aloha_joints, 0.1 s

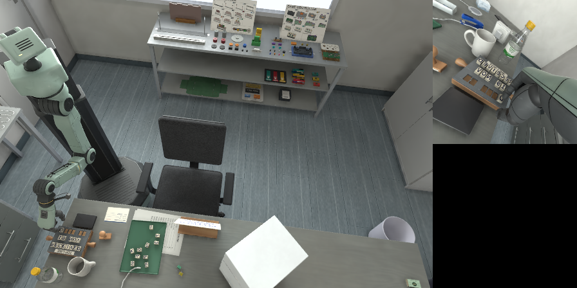R joints 44 1 128 0 -97 0, 409 -285 79, -7 7 -100, 72 -69 -10, 15, tips 19 33 149, 20 81 151, 8 52 89, -13 48 79. Torso joints 578. Base. Camera 1165 103 1500, -43 35 -84, 57 82 5
[0.760, 0.016, 2.231, 0.000, -1.700, 0.004, 0.13, 0.019, 0.033, 0.149, 0.020, 0.081, 0.151, 0.008, 0.052, 0.089, -0.013, 0.048, 0.079, 0.578, 0.000, 0.000, 0.000]

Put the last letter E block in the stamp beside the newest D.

[0.689, 0.070, 2.250, -0.031, -1.770, 0.042, 0.12, 0.019, 0.033, 0.149, 0.020, 0.080, 0.151, 0.008, 0.052, 0.089, -0.014, 0.048, 0.080, 0.578, 0.000, 0.000, 0.000]
